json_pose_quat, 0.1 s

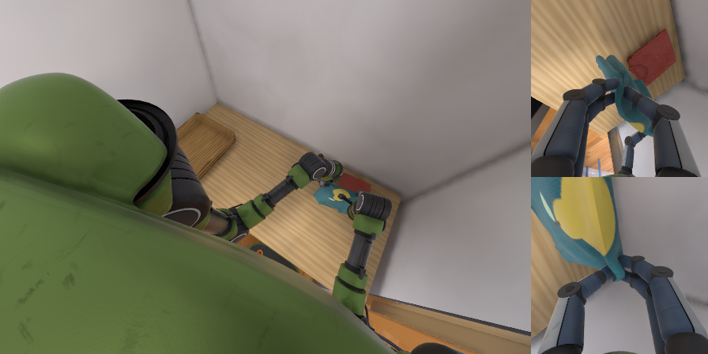R 525 -150 302, 76 -4 -64, 64 -3 77, 0, tips 0 -12 144, 12 6 147, -12 3 146. L 524 -12 302, 20 -17 -96, 74 -62 26, 3, tips 0 12 144, 12 -8 146, -12 -8 146. Base. Camera 86 34 1018, 38 25 -89, 55 -84 0
{"right": {"position": [0.525, -0.150, 0.302], "rotation": [0.307, 0.656, 0.625, 0.291], "gripper": 0.000, "thumb": [0.000, -0.012, 0.144], "index": [0.012, 0.006, 0.147], "middle": [-0.012, 0.003, 0.146]}, "left": {"position": [0.524, -0.012, 0.302], "rotation": [0.120, 0.898, 0.419, 0.057], "gripper": 0.003, "thumb": [0.000, 0.012, 0.144], "index": [0.012, -0.008, 0.146], "middle": [-0.012, -0.008, 0.146]}, "base": [0.000, 0.000, 0.000]}

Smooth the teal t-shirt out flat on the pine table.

{"right": {"position": [0.528, -0.160, 0.302], "rotation": [0.302, 0.646, 0.636, 0.295], "thumb": [0.000, 0.009, 0.133], "index": [0.012, -0.013, 0.137], "middle": [-0.012, -0.014, 0.137]}, "left": {"position": [0.524, -0.023, 0.303], "rotation": [0.117, 0.899, 0.419, 0.052], "gripper": 0.000, "thumb": [0.000, -0.010, 0.134], "index": [0.012, 0.009, 0.138], "middle": [-0.012, 0.008, 0.138]}}
